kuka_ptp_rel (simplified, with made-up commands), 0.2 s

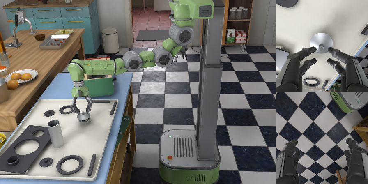R joints 92 -19 66 49 140 118 1, 65 -597 725, 0 0 -100, 69 72 0, 126, tips 18 -74 147, 18 74 147, -18 74 147, -18 -74 147. L joints 21 45 33 22 32 -121 35, 632 447 872, -4 16 -99, -97 -26 -1, 30, tips 18 23 147, 18 -23 147, -18 -23 146, -18 23 147. Torso joints 643. Base. Camera 142 1792 1756, 11 -86 -49, -99 -10 -5

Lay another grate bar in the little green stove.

R: PTP_REL {A1 0.02, A2 0.13, A3 -0.34, A4 -0.03, A5 0.21, A6 -0.36, A7 0.18}
L: PTP_REL {A1 0.30, A2 -9.37, A3 10.05, A4 5.98, A5 7.87, A6 -9.56, A7 -3.69}
L: GRIP(29.9)
SET_torso({t1 2.0})
